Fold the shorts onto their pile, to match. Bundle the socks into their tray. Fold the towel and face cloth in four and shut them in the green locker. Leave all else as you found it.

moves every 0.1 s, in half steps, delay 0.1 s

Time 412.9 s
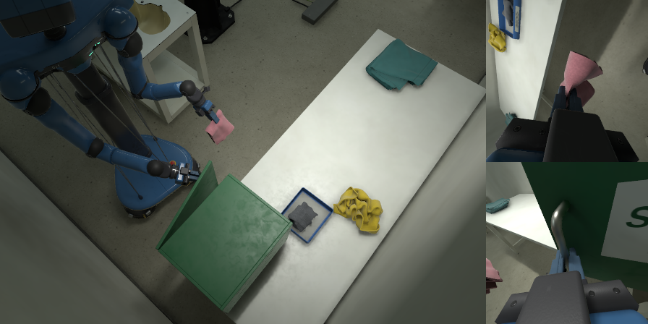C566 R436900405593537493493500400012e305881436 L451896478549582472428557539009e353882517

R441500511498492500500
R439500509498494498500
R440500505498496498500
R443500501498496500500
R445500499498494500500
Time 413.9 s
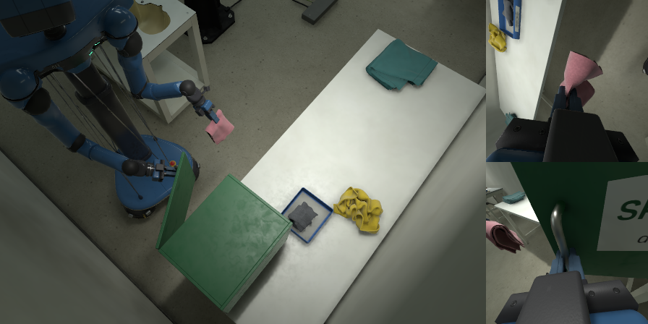C566 R410900411593537503504500400012e284883444 L450896478550582472428557539009e353882517

R500500488
hold
R492500490
R483502491498500498500
R473502493498498498500
R465502493498496500500
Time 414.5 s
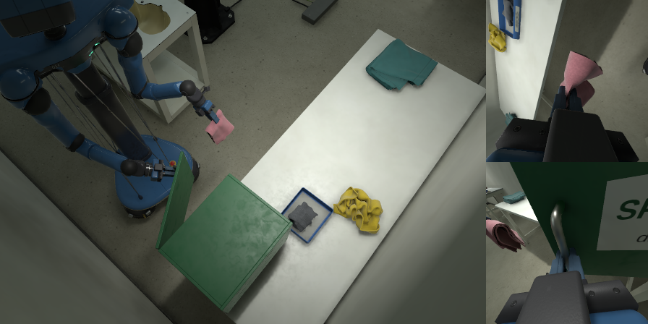C566 R407900411593536505505500400012e281883445 L450896478549582472428557539009e353882517

R453502491498494500500
R443502489498492500500
R437502488498492500500
R436502485498492500500
R434502483498492500500
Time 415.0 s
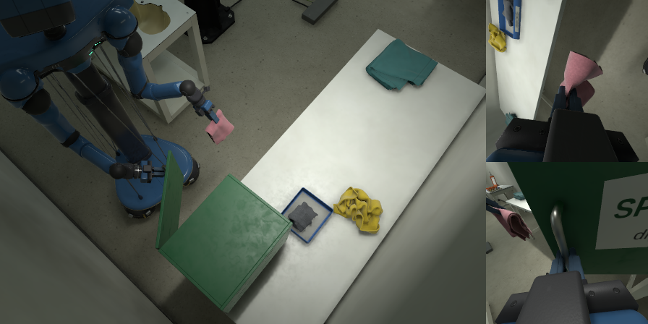C566 R393900411592536513514500401012e274882452 L450896478549582472428557539009e353882517

R434502481498492500500
R435502477498490500500
R436502475498490500500
R438502474498490500500
R440502472498490500500
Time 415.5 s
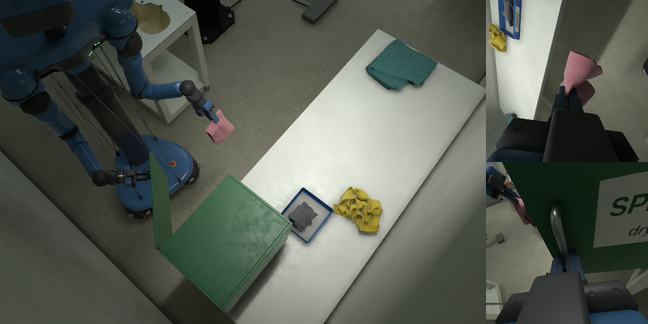C566 R373900408590536523525500403012e274881459 L450896478550582472428557539009e353882517

R443502470498490500500
R445502469498490500500
R451502470498492500500
R455502471498494500500
R459502472498494500500
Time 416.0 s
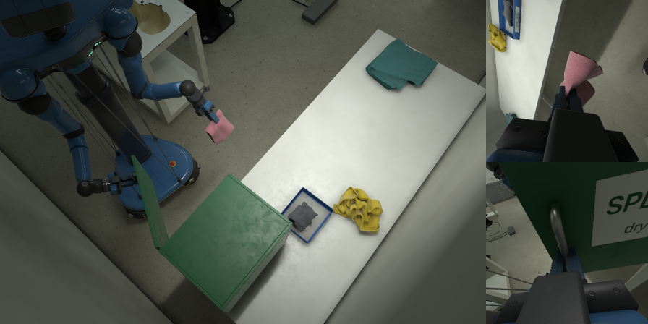C566 R356900401587536533536500407012e280882457 L450896478550582472428557539009e353882517

R465502473498496500500
R472502476498498500500
R480502480498498500500
R491502486
hold
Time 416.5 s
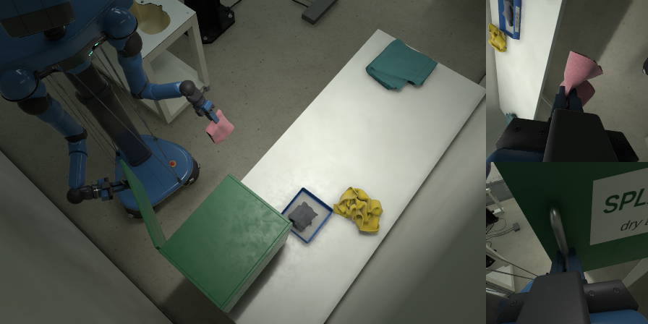C566 R349900396586536537540500408012e283883453 L450896478550582472428557539009e353882517

R503502494
hold
R500500498500500500500
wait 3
R500500500
hold
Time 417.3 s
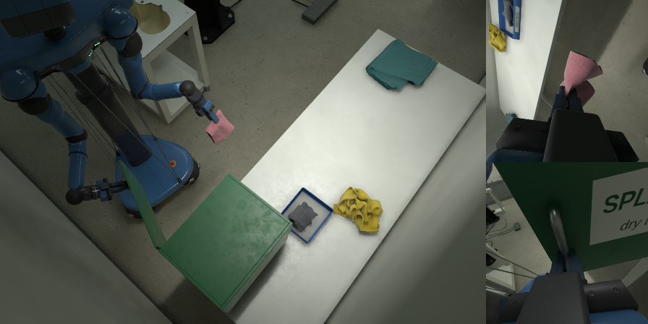C566 R348900396586536537540500408012e283883453 L450896478550582472428557539009e353882517

hold
hold
hold
R500500500500500500526 L493500493499498496500
L487500483496496491500
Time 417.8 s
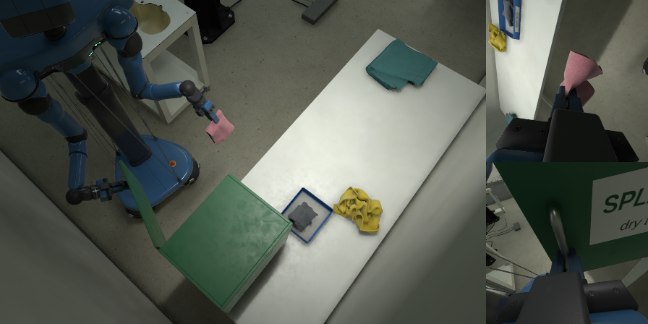C566 R349900396586536537540500408012e283883453 L450896477551582472428558538009e352882518

L481500480496496487500
R498500500 L480500480496496487500
R491498494500502500500 L478500477494496487500
R484494487 L478500475493496484500
R478494486498502500500 L477502473493494482500
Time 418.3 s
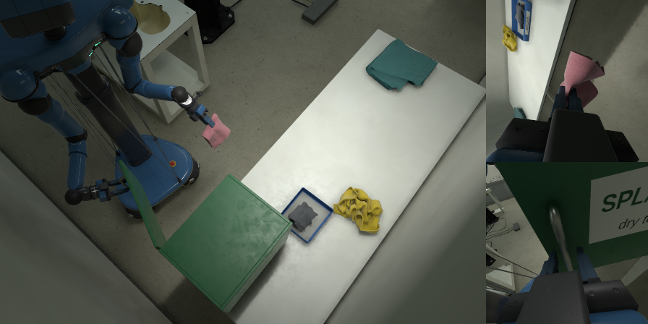C566 R347900395586536536539500408038e283883452 L444896471561574471434568532009e343879527

R478494488500504500500 L475502473493494482500
R479496484500504502500 L473502470493494482500
R481498480500504502500 L471502470493492482500
R485502475500506502500 L471502470491492482500
R487506471499508504500 L471502470491494482500
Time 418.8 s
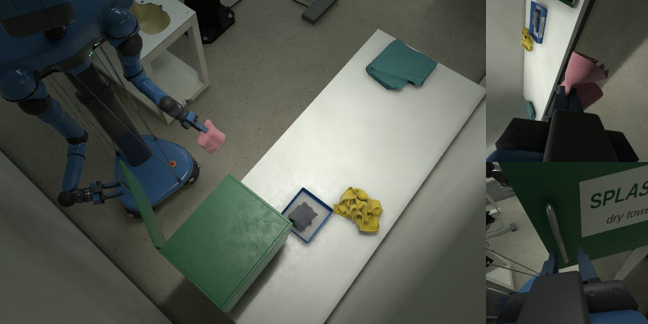C566 R341899389587537532535500406038e284883450 L437897463575560472444580523009e345875542

R490510469499508506500 L473500470493494482500
R494512466497508506500 L473500470493494482500
R499514465497510504500 L475500473493494482500
R501516465499510504500 L476500475493494484500
R503516466499508504500 L478500477492494486500
